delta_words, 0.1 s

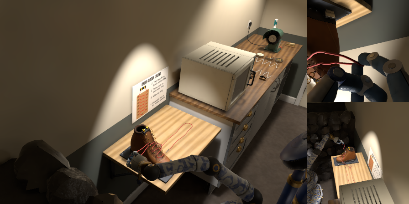R -66 1060 1063, -41 45 79, -78 -62 -5, 14, tips 0 27 98, 8 5 147, -8 4 147. Base. Camera 2038, 3 54 84, 100 -5 0

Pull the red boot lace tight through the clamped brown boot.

R right 2 down 8 near 2 tipaway 0 close 2t500501502i499499500m501500500 B500500500
